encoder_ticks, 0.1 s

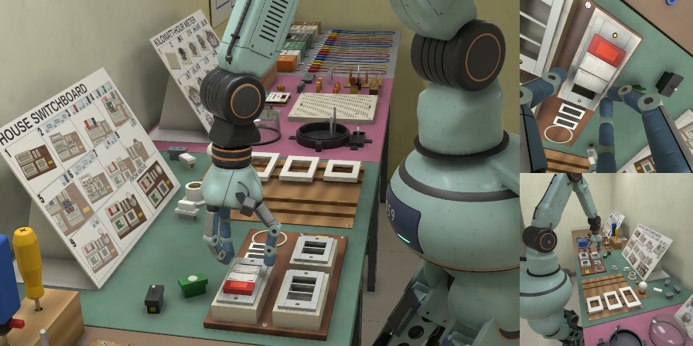R joints -18 27 118 -3 24 45, 409 145 77, 6 4 -100, 91 -42 4, 38, tips 0 -60 146, 9 5 146, -9 5 147. Torso joints 285. Base. Camera 548 1079 611, -18 -90 -39, -98 21 -3
1842,2359,3390,2015,2316,2561,38,0,-60,146,9,5,146,-9,5,147,285,0,0,2048

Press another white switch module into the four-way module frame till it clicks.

1825,2358,3392,1999,2341,2593,37,0,-60,146,8,5,146,-9,5,147,285,0,0,2048
